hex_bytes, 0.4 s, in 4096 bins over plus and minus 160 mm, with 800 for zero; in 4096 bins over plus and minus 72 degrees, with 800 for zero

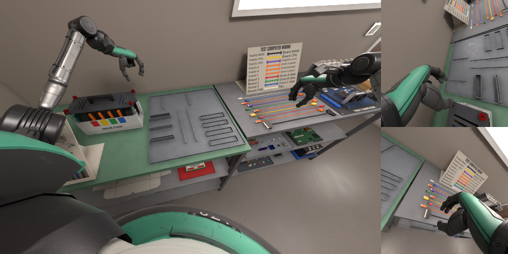R 433 335 418, 1 100 -1, 2 1 100, 28, tips 15 25 124, 24 68 125, 7 68 125, -10 40 66, -21 39 60. L -264 300 568, -2 100 1, -65 0 -76, 50, tips 14 -14 125, 23 -79 125, 6 -79 125, -10 -41 65, -22 -40 58. Base. Head 17 49. Camera 571, -1 77 64, 100 1 0

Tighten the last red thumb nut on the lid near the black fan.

800800800800800800B658008008008008008008008008008008008008008008008F07A66E68008008007998008008008008008008008008008017FF80C80B80D80B800800800800800
